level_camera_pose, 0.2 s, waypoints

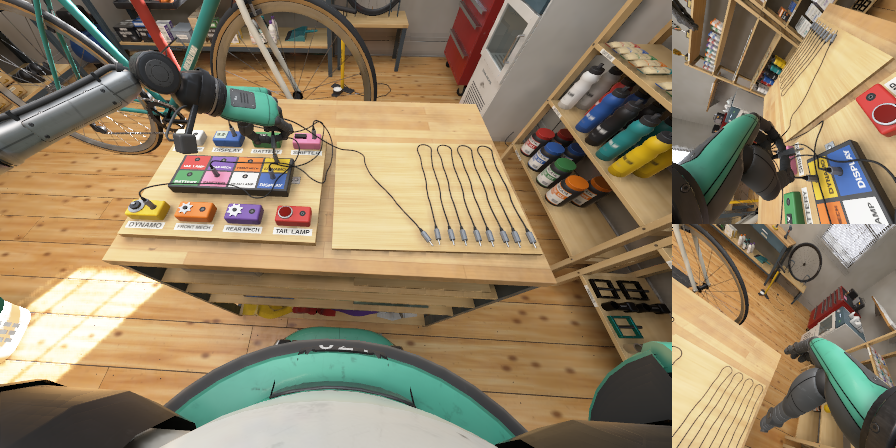R 327 42 436, 0 100 0, 5 0 100, 96, tips 15 -12 123, 21 106 124, 4 106 125, -13 107 122, -28 104 102. L -137 333 416, 7 93 36, -98 13 -14, 1, tips 18 -35 106, 19 -56 107, 6 -45 63, -10 -43 56, -22 -42 51. Base. Head 3 53. Camera 472, 0 86 51, 100 1 0
R582510359500600500505500600096t500500500i500500500m500500500r500500500l500500500 L466583354507593536402513486001t500500500i500500500m500500500r500500500l500500500 B500500500 E500500

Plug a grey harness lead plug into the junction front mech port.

L454583360507589546401511495000t500494497i501506497m500500501r500500501l501501501
